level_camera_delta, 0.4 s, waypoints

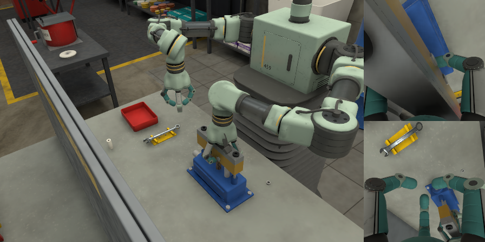R -50 588 862, 0 100 0, 90 0 -44, 29, tips 0 -23 132, 20 11 133, -20 11 133. L 77 662 662, -3 100 -2, -83 -4 -55, 28, tips 0 23 133, 19 -11 133, -19 -11 133. Base. Camera 777, -4 60 80, 100 7 0

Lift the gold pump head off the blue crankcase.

R500500500500500500499t500500500i500500500m500499500 L500453500500500500485t500492494i497506497m504507496 B500500500
